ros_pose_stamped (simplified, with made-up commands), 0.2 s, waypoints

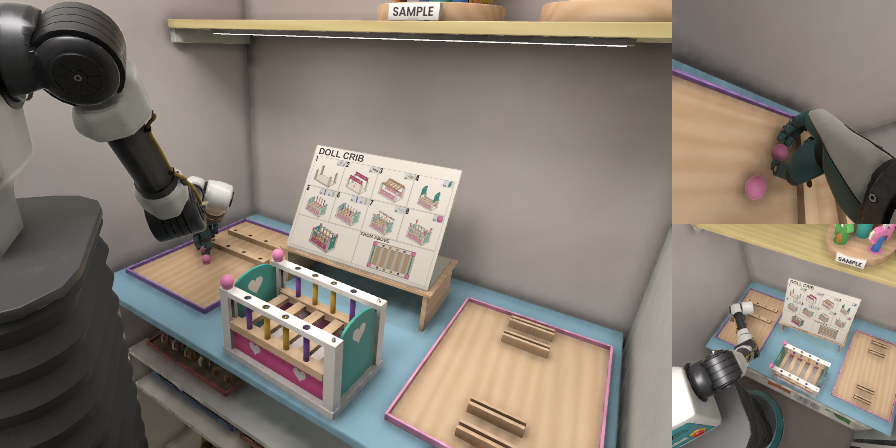R 551 -323 23, 0 1 -100, 96 29 0, 30, tips 15 25 124, 24 71 125, 7 70 125, -10 40 66, -21 39 59. Base. Camera -626 -284 601, 86 -33 -40, -35 -94 3
pose: {position: {x: 0.5505, y: -0.3229, z: 0.0232}, orientation: {x: -0.596, y: -0.803, z: -0.002, w: 0.002}}
gripper: {position: 0.0302}
thumb: {thumb_x: 0.0153, thumb_y: 0.0254, thumb_z: 0.1242}
index: {index_x: 0.0238, index_y: 0.0709, index_z: 0.1251}
middle: {middle_x: 0.0065, middle_y: 0.0702, middle_z: 0.1254}
ring: {ring_x: -0.0098, ring_y: 0.0401, ring_z: 0.0660}
little: {little_x: -0.0214, little_y: 0.0393, little_z: 0.0593}
base: {forward: 0.0000, left: 0.0000, turn_left: 0.000}

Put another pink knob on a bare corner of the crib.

pose: {position: {x: 0.5501, y: -0.3233, z: 0.0229}, orientation: {x: -0.596, y: -0.803, z: -0.002, w: 0.002}}
gripper: {position: 0.0334}
thumb: {thumb_x: 0.0154, thumb_y: 0.0228, thumb_z: 0.1246}
middle: {middle_x: 0.0065, middle_y: 0.0707, middle_z: 0.1256}
ring: {ring_x: -0.0098, ring_y: 0.0402, ring_z: 0.0664}
little: {little_x: -0.0212, little_y: 0.0394, little_z: 0.0597}
base: {forward: 0.0000, left: 0.0001, turn_left: 0.000}
